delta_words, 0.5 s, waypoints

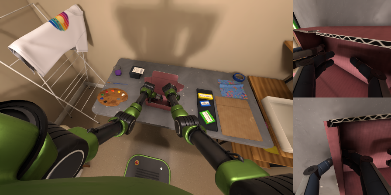R 231 868 523, 0 99 15, -96 -4 26, 4, tips 0 -15 144, 12 5 146, -12 5 145. L 113 855 549, 65 76 1, -71 60 37, 38, tips 0 28 145, 12 -27 146, -12 -28 146. Base. Camera 1650, 0 83 56, 100 0 0

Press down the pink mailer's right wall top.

R up 10 tipaway 0 open 28t500484501i500519500m500519500 L right 2 down 10 near 2 tipaway 0 open 29t500529501i500500500m500500500 B500500501
